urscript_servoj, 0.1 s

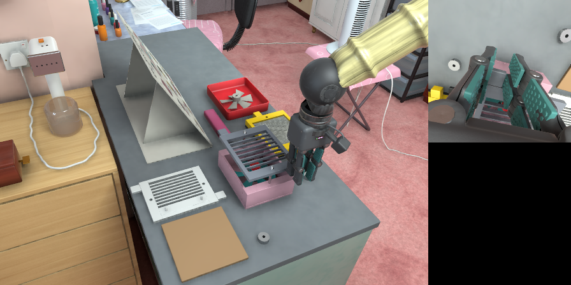R joints 152 27 26 123 -47 -50 70, 600 -171 117, 0 1 -100, 37 93 1, 21. Torso joints 506. Base. Camera 331 394 705, 52 -55 -65, -71 -70 2
servoj([2.6488, 0.4733, 0.4601, 2.1449, -0.8258, -0.8789, 1.2283])
rq_move(207)
set_torso([0.506])
set_base([0.000, 0.000, 0.0000])

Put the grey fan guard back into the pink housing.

servoj([2.6450, 0.4689, 0.4556, 2.1460, -0.8280, -0.8716, 1.2352])
rq_move(255)
set_base([0.000, 0.000, -0.0003])
